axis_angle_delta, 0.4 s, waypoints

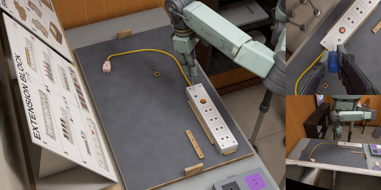R 572 -1 153, -15 18 -97, 72 69 2, 14. Base. Camera 972 860 1124, -17 -63 -76, -96 28 -2

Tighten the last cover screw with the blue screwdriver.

position: 0.1 0.2 0.2; rotation: 0.00 0.00 1.00 53.0; gripper: 0.5
base: 0.0 0.0 0.0
